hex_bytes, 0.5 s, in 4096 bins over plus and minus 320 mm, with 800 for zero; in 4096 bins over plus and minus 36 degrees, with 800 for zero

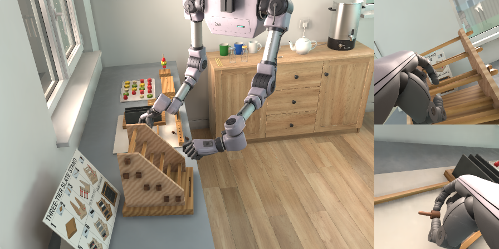R -296 1028 1729, -15 96 -23, -73 5 68, 3, tips 15 33 108, 22 58 110, 5 43 67, -11 41 60, -27 39 54. L -45 890 1270, -62 77 14, 78 60 19, 11, tips 15 -28 108, 22 -65 109, 5 -44 74, -11 -40 66, -27 -38 59. Base. Camera 1083, -3 50 87, 100 6 0

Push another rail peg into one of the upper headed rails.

8A974568285578A3D0FFF8028077FA8007FA7FE8008067F78008077F97FF8027F6800800800800800800E46800800800800800800800800800800800800800800800800800800
